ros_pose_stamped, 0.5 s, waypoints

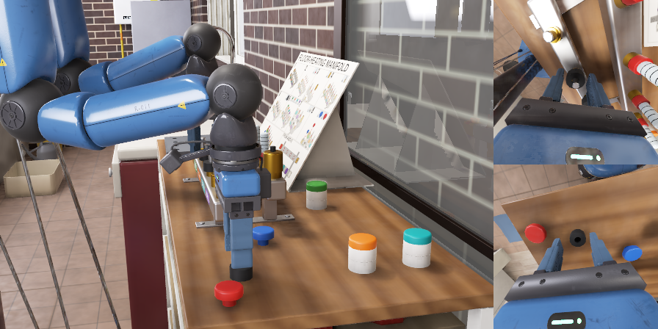R 366 -370 943, 0 0 -100, 1 100 0, 52. L 374 38 992, 0 0 -100, 82 -58 1, 44. Base. Camera 245 -1114 1261, 17 95 -25, 98 -19 -2
right_pose: {position: {x: 0.3665, y: -0.3701, z: 0.9427}, orientation: {x: -0.005, y: -1.000, z: 0.000, w: 0.001}}
right_gripper: {position: 0.0521}
left_pose: {position: {x: 0.3735, y: 0.0377, z: 0.9919}, orientation: {x: 0.888, y: 0.460, z: 0.002, w: 0.002}}
left_gripper: {position: 0.0440}
base: {forward: 0.0000, left: 0.0000, turn_left: 0.000}

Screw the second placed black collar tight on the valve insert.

right_pose: {position: {x: 0.3664, y: -0.3701, z: 0.9428}, orientation: {x: -0.005, y: -1.000, z: 0.000, w: 0.001}}
left_pose: {position: {x: 0.3732, y: 0.0384, z: 0.9915}, orientation: {x: 0.514, y: 0.858, z: 0.000, w: 0.001}}
base: {forward: 0.0001, left: 0.0001, turn_left: 0.000}
